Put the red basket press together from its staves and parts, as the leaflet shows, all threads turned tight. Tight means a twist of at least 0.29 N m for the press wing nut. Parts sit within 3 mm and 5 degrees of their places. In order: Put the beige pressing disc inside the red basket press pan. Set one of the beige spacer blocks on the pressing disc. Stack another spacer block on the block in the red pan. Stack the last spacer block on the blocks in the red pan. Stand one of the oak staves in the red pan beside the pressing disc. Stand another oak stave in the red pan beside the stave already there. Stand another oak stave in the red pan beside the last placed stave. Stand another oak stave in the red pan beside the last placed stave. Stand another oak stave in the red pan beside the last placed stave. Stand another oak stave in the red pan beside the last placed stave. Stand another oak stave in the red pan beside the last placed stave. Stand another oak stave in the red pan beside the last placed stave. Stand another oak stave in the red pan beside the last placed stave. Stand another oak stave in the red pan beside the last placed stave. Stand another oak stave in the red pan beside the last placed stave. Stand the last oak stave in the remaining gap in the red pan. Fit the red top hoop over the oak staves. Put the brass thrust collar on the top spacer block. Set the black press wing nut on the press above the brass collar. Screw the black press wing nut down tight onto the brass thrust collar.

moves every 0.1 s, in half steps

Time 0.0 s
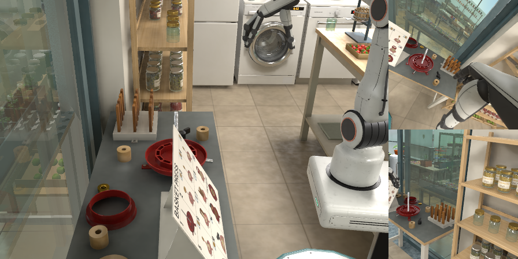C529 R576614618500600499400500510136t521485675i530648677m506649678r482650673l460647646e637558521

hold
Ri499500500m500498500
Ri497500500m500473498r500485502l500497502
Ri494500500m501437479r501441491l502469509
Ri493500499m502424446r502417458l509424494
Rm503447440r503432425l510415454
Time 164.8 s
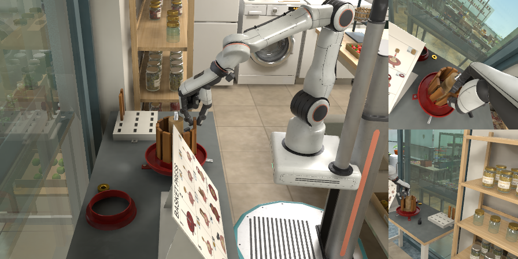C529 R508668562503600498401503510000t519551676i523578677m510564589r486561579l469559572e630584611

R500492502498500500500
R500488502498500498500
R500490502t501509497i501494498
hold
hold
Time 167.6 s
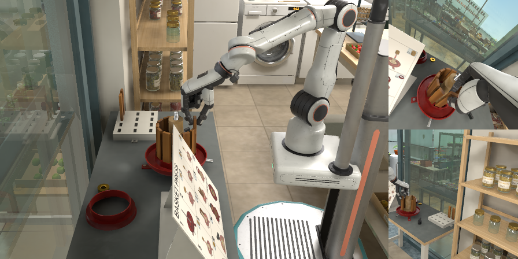C529 R508667562495600497401496511000t519552676i523579677m510564589r486561579l469559572e634584613

R502510502
R500510502
R500510502
R502510502500500502500
R502510500499498506500
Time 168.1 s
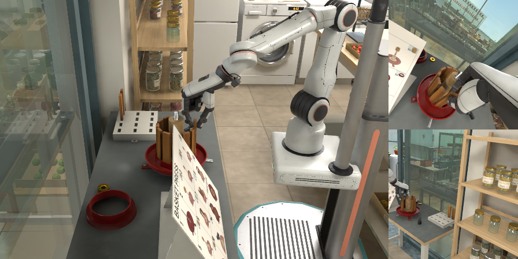C529 R508670562494600498401495512000t519552676i523579677m510564589r486561579l469559572e634584613

R504510499499500508500
R502510502501500508500
R502512502501500508500
R502510502501500506500
R502506502501500504500
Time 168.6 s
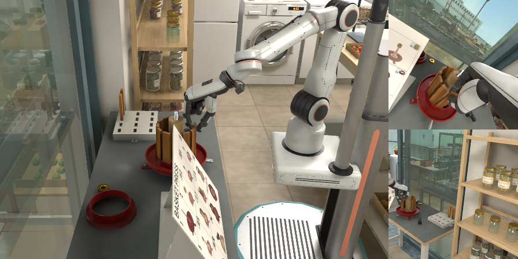C529 R508674562487599498401488511000t519552676i523580677m510564589r486561579l469559572e636585614

hold
hold
Rt502507498i501494498
R502500502t501503499i500497499
Rt500499500i500501500
Ri500501500
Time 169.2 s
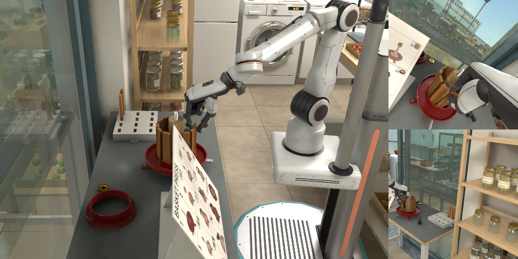C529 R509674562486599498401487511000t518551676i523581678m510564589r486561579l469559572e636585615

Rt500498500i500502500
Rt500498500
Rt500498500i499502500
Rt501498500i499503500m500500503r500499502l500499502
R500496502t502498500i499503500m500496506r500495505l501496504
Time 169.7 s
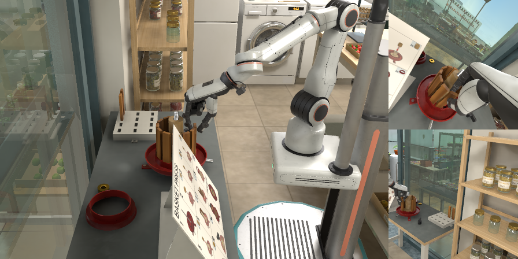C529 R509674562486599498401487511004t519548676i522584678m510563591r486560581l469558573e636585615

R502478502t502498501m499500508r500497508l501498507
R500454502i500502501m499500505r500499505l501499505
R495438507t501499501m499503507r500500504l501500503
R488434514r500500503l500500502
R474450528500498498500t501500500m500500503r500500503l500500502
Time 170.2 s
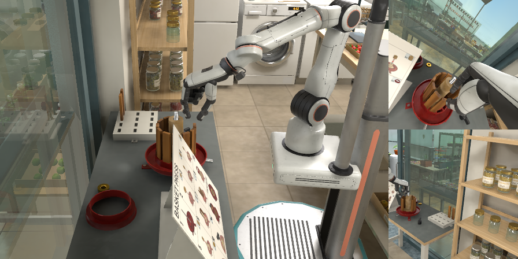C529 R507660564486599498401487511008t521546677i522587679m509564601r486557589l469556580e639585616

R458470545499498496500m500500502r500500503l500500502
R440492561501498496500m500499502r500500503l501500502
R430504571501496496500m500500502r500500503l501500502
R424510576501496496500m500499502l501500502
R423510580501498496500m500499502l500500502
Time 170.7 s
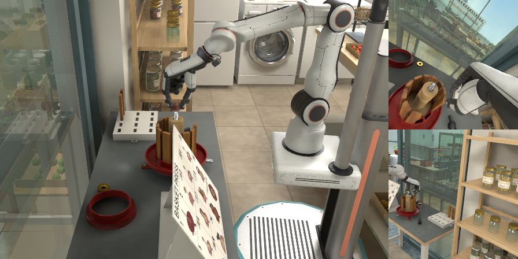C529 R489660581492600498401493507007t521546677i522587679m509563604r486557593l470556583e629584608

R425510580502498498500r500500501
R425510580502496498500
R425510580502496498500
R425510578502498498500
R426510576502498498500
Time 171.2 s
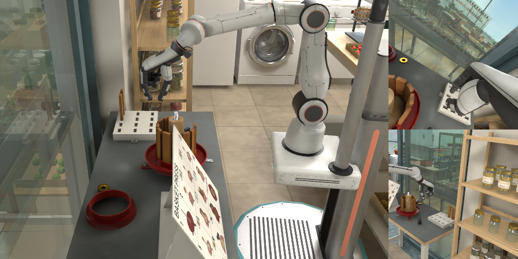C529 R468662602497600498400497503006t521546677i522587679m509562605r486557594l469556584e608584606

R425510578502496498500
R425510578502496498500
R425510578502498498500
R426510576502498498500
R428508575502496498500
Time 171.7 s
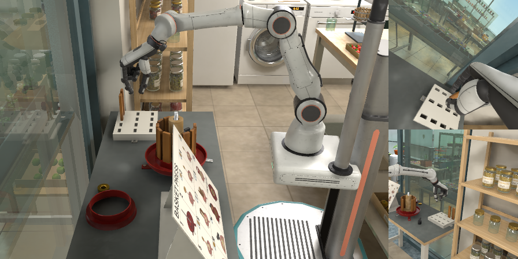C529 R447665623502600499400502499006t521546677i522587679m509562605r486557594l469556584e583591611

R428508573502496498500
R430508573502498498500
R440512561502498498500
R454516547
R472522528
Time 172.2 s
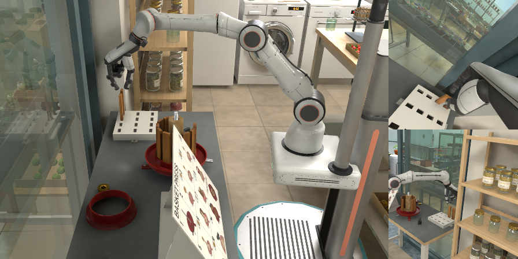C529 R431669639506600500400506496006t521546677i522587679m509562605r486557594l469556584e562607620

R486526516500500502500
R497518507
R500508502
hold
R502498498502500500500
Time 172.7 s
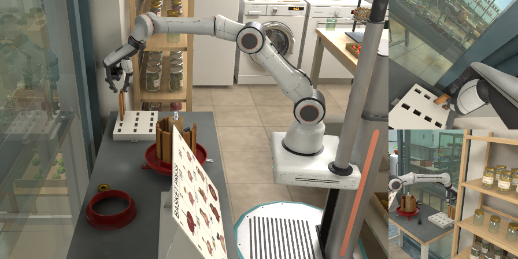C529 R430673641505600500400505496006t521546677i522587679m509562605r486557594l469556584e560609622

hold
R502498500500500500500
hold
R504512499
R504530497t500502500i500497500
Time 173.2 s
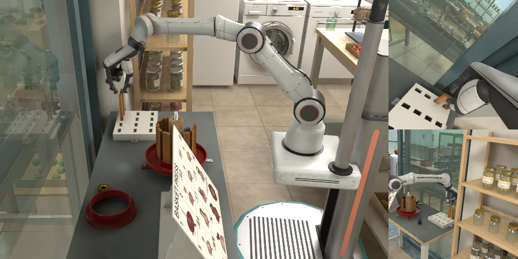C529 R430674641506600500400506496006t521546677i522587679m509562605r486557594l469556584e560609621

R504538497t500505500i500493500
R504534499t500505500
R502520500t500505500i501493499
R502506500t500501500i501497499
Rt500504498i501494498m500500499r500500499l501500499
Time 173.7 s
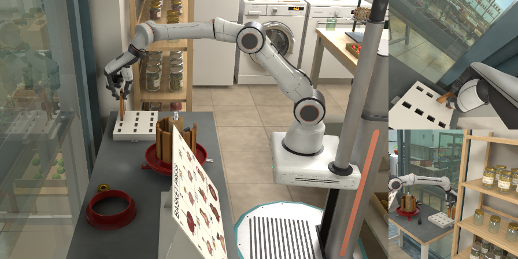C529 R430681640506600500400506496000t521550677i523580679m509562605r486557594l469556584e560609621

Rt501508497i501491497m500500496r500500496l501501496
Rt501511497i501490497m500500495
R502496500m500500495r500500496l501501496
R502480500m500500496r500500496l501501497
R502458500t501510497m500500496r500500496l500501497
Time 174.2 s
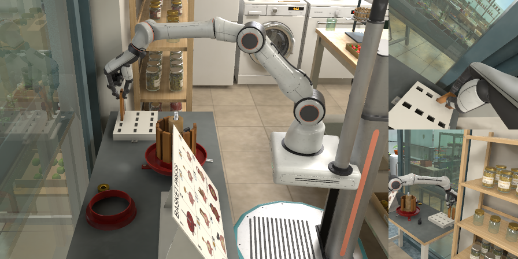C529 R430679640505600500400505496000t521551677i523579678m509562598r486557588l470557579e560609621

R502440502m500500496r500501496l500501497
R504432501m500500496r500501496l500501497
R512438496500498500500m500500496r499501496l500501497
R521452489500496500500m500500496r499501496l500501497
R539472480500494500500m500500496l500501497
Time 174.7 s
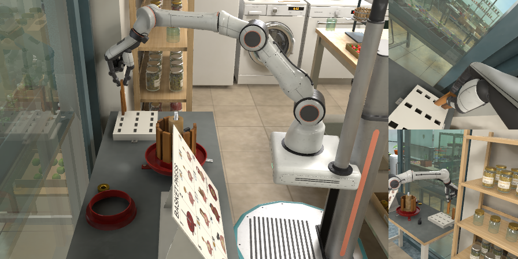C529 R433664639505600500400505494000t521552676i523579678m509563592r486559581l469559574e562607621

R560486469500490500500m500501497r500502498
R579492462500488500500
R589492456498486500500
R592492454498486500500r499502499
R594494452500484500500
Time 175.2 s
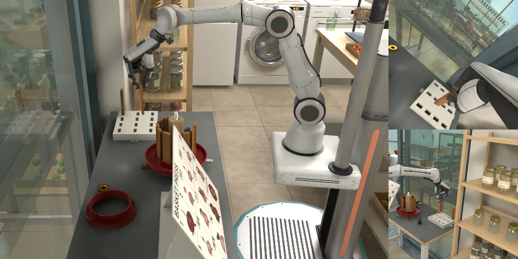C529 R455662628503600501402503482000t521552676i523579678m509564590r486561580l469560572e583592615

R590494450500484500500
R589494448498484498500
R587492445498486498500
R582492439498486498500
R579494432498484498500
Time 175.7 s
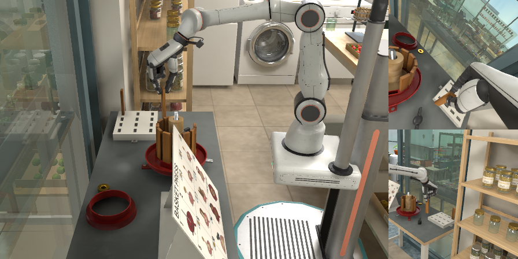C529 R479661612501600501405501469000t521552676i523579678m509564590r485561580l469560572e607584608

R572494427498484498500
R567492421498484498500
R562492416498484498500
R556494415498484498500
R552494413498484500500
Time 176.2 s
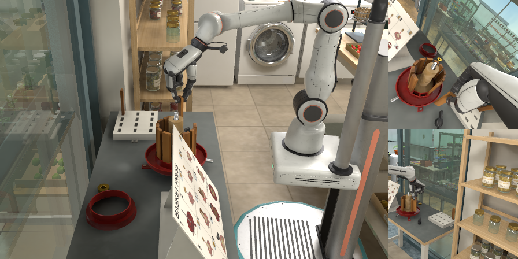C529 R494660593500600501410501457000t521552676i523579678m509564590r485561580l469560572e624583605

R548492414498486500500
R545494421498488498500
R535502438498490498500
R525510454496492499500
R516520473496494499500
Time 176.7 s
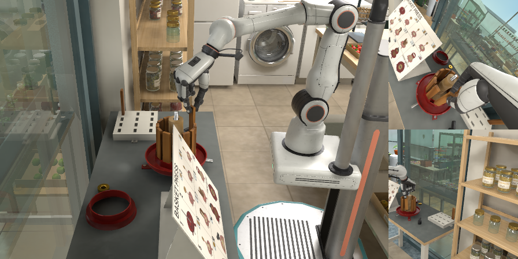C529 R506661573500600500415500447000t521552676i523579678m509564590r485561580l469560572e633584607

R506528489
R501522496
hold
hold
hold
hold
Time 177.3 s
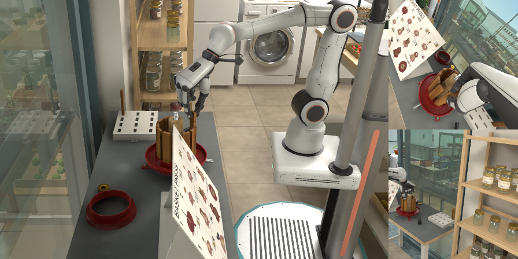C529 R506665572500600499416500446000t521552676i523579678m509564590r485561580l469560572e632584607

R500500498500502500500
R499500494500504500500
R497502492500504500500
R497502494500506500500
R497504496
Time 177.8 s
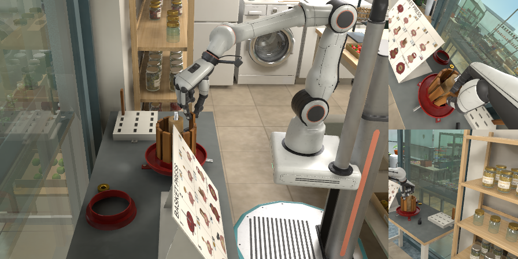C529 R505665570500600499413500450000t521552676i523579678m509564590r485561580l469560572e632584607

R500506498t502509497m500500499
R500508500
R502508502
R502508502
R500508502498500502500
